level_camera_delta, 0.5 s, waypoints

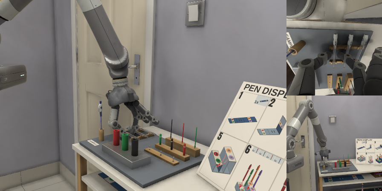R -52 320 929, 16 99 -6, 78 -9 63, 17, tips 0 -21 175, 30 122 159, 0 19 178, -30 122 159. Base. Camera 1118, 0 19 98, 100 -3 0

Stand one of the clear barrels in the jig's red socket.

R500501501500500500490t500505501i500502498m500494500r500502498 B500500500
